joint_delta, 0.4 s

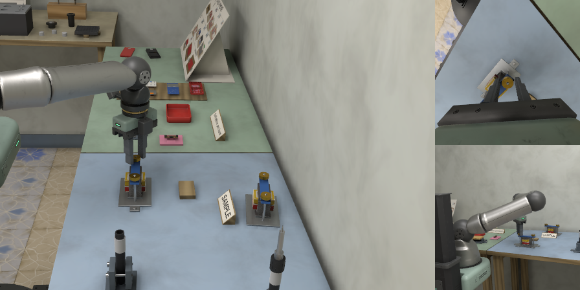R joints 71 70 91 112 109 -84 -95, 488 -116 81, 0 1 -100, 70 72 0, 33. Torso joints 501. Base. Camera 521 -1329 746, 13 88 -46, 99 -11 6

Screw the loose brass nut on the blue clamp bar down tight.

R499505504500496494488500 B500500500
